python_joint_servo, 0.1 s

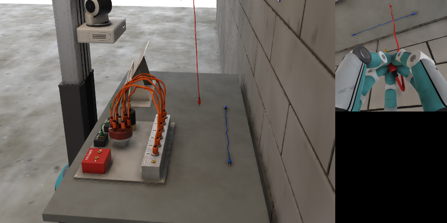R joints 28 2 95 2 67 -43, 531 -241 602, 25 -10 -96, 94 26 22, 11, tips 0 -13 144, 11 -3 146, 9 10 144, -9 11 144, -11 -3 146. Torso joints 867. Base. Camera 625 -2008 832, -8 90 -42, 100 9 0
arm.servo_j([0.487, 0.041, 1.653, 0.030, 1.170, -0.751])
arm.gripper.move(0.011)
arm.move_thumb(0.000, -0.013, 0.144)
arm.move_index(0.011, -0.003, 0.146)
arm.move_middle(0.009, 0.010, 0.144)
arm.move_ring(-0.009, 0.011, 0.144)
arm.move_little(-0.011, -0.003, 0.146)
torso.move(0.867)
base.move(0.000, 0.000, 0.000)

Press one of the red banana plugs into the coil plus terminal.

arm.servo_j([0.508, 0.060, 1.640, 0.018, 1.168, -0.753])
arm.gripper.move(0.009)
arm.move_thumb(0.000, -0.009, 0.142)
arm.move_index(-0.015, 0.008, 0.124)
arm.move_middle(-0.013, -0.004, 0.127)
arm.move_ring(0.014, -0.005, 0.125)
arm.move_little(0.023, 0.007, 0.115)
